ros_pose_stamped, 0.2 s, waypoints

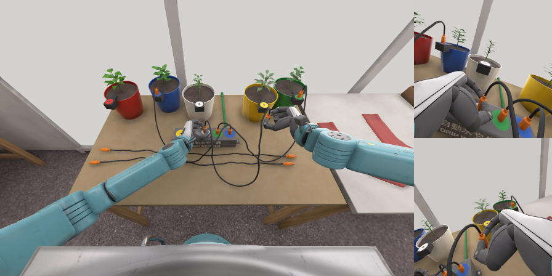R 501 -196 202, 46 70 -55, 83 -55 0, 3, tips 17 34 106, 18 59 107, 6 45 62. L 552 0 83, 41 -76 -50, -88 -48 1, 2, tips 19 -35 106, 18 -59 108, 7 -46 62. Base. Head 0 54. Camera 134 0 593, 59 0 -81, 0 -100 0
right_pose: {position: {x: 0.5005, y: -0.1958, z: 0.2019}, orientation: {x: -0.776, y: -0.415, z: -0.418, w: 0.224}}
right_gripper: {position: 0.0034}
right_thumb: {thumb_x: 0.0170, thumb_y: 0.0337, thumb_z: 0.1059}
right_index: {index_x: 0.0182, index_y: 0.0590, index_z: 0.1074}
right_middle: {middle_x: 0.0064, middle_y: 0.0453, middle_z: 0.0621}
left_pose: {position: {x: 0.5515, y: 0.0005, z: 0.0831}, orientation: {x: 0.746, y: -0.442, z: 0.427, w: 0.256}}
left_gripper: {position: 0.0023}
left_thumb: {thumb_x: 0.0187, thumb_y: -0.0348, thumb_z: 0.1056}
left_index: {index_x: 0.0183, index_y: -0.0585, index_z: 0.1076}
left_middle: {middle_x: 0.0066, middle_y: -0.0455, middle_z: 0.0623}
base: {forward: 0.0000, left: 0.0000, turn_left: 0.000}
head: {pan: 0.000, tilt: 0.941}

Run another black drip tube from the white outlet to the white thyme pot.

right_pose: {position: {x: 0.5018, y: -0.1958, z: 0.2014}, orientation: {x: -0.777, y: -0.417, z: -0.416, w: 0.220}}
right_gripper: {position: 0.0000}
right_thumb: {thumb_x: 0.0175, thumb_y: 0.0381, thumb_z: 0.1045}
right_index: {index_x: 0.0192, index_y: 0.0528, index_z: 0.1035}
right_middle: {middle_x: 0.0065, middle_y: 0.0446, middle_z: 0.0629}
left_pose: {position: {x: 0.5515, y: 0.0025, z: 0.0731}, orientation: {x: 0.770, y: -0.402, z: 0.444, w: 0.220}}
left_gripper: {position: 0.0000}
left_thumb: {thumb_x: 0.0196, thumb_y: -0.0496, thumb_z: 0.0978}
left_index: {index_x: 0.0220, index_y: -0.0426, index_z: 0.0967}
left_middle: {middle_x: 0.0066, middle_y: -0.0443, middle_z: 0.0633}
base: {forward: 0.0000, left: -0.0002, turn_left: 0.000}
